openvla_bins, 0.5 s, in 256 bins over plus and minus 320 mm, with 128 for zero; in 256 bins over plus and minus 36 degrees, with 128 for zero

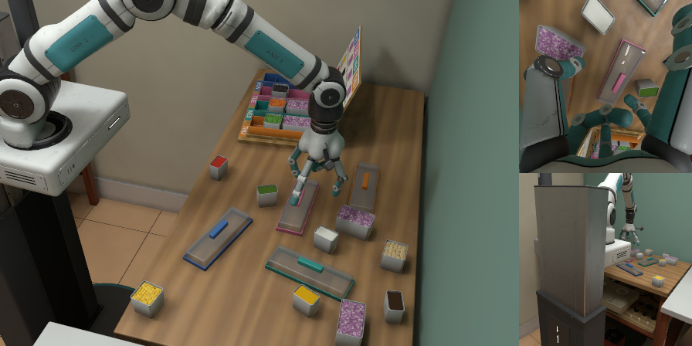R 140 12 1281, -1 77 64, -64 -50 59, 79, tips 0 -60 147, 110 -36 130, 24 34 147, -24 33 146, 20 7 94. Base. Camera 954, 2 -77 -64

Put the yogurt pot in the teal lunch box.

130 160 112 129 94 99 127 128 128 128 128 128 128 128 128 128 128 128 128 128 128 128 128 128 128
